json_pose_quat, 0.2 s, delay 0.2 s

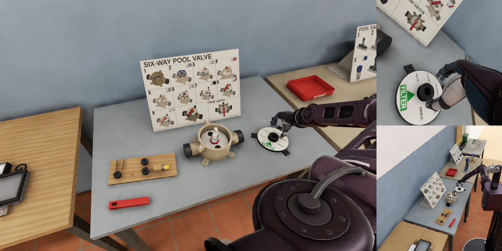R 275 -634 886, 0 0 -100, 87 -49 0, 53, tips 12 6 105, 20 72 106, 5 72 106, -8 34 55, -18 33 50. Base. Camera 112 -52 1455, 53 -40 -75, -61 -79 0
{"arm": {"position": [0.275, -0.634, 0.886], "rotation": [0.001, -0.862, -0.506, 0.002], "gripper": 0.053, "thumb": [0.012, 0.006, 0.105], "index": [0.020, 0.072, 0.106], "middle": [0.005, 0.072, 0.106], "ring": [-0.008, 0.034, 0.055], "little": [-0.018, 0.033, 0.050]}, "base": [0.000, 0.000, 0.000]}

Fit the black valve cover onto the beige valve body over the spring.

{"arm": {"position": [0.275, -0.633, 0.882]}}
